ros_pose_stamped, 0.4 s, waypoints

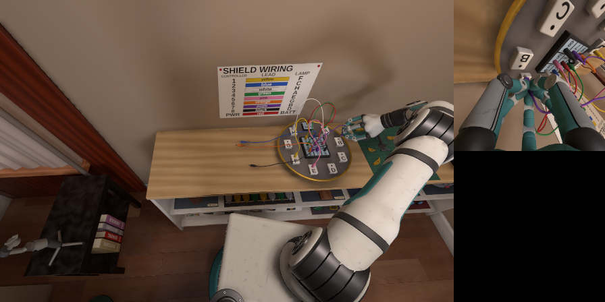R 662 -256 125, 15 60 -79, 23 75 62, 6, tips 0 -11 143, 9 -3 142, 7 8 143, -7 8 143, -10 -4 142. Base. Camera 12 195 865, 52 9 -85, 16 -99 0
pose: {position: {x: 0.6619, y: -0.2558, z: 0.1250}, orientation: {x: 0.136, y: 0.936, z: 0.324, w: 0.031}}
gripper: {position: 0.0057}
thumb: {thumb_x: 0.0000, thumb_y: -0.0108, thumb_z: 0.1428}
index: {index_x: 0.0092, index_y: -0.0032, index_z: 0.1421}
middle: {middle_x: 0.0071, middle_y: 0.0078, middle_z: 0.1426}
ring: {ring_x: -0.0074, ring_y: 0.0083, ring_z: 0.1430}
little: {little_x: -0.0099, little_y: -0.0036, little_z: 0.1425}
base: {forward: 0.0000, left: 0.0000, turn_left: 0.000}

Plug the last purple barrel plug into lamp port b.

pose: {position: {x: 0.6616, y: -0.2554, z: 0.1214}, orientation: {x: 0.137, y: 0.936, z: 0.322, w: 0.033}}
gripper: {position: 0.0097}
thumb: {thumb_x: 0.0000, thumb_y: 0.0060, thumb_z: 0.1314}
index: {index_x: -0.0157, index_y: 0.0046, index_z: 0.1211}
middle: {middle_x: -0.0099, middle_y: -0.0130, middle_z: 0.1216}
ring: {ring_x: 0.0097, ring_y: -0.0133, ring_z: 0.1220}
little: {little_x: 0.0150, little_y: 0.0047, little_z: 0.1222}
base: {forward: 0.0005, left: -0.0005, turn_left: 0.000}
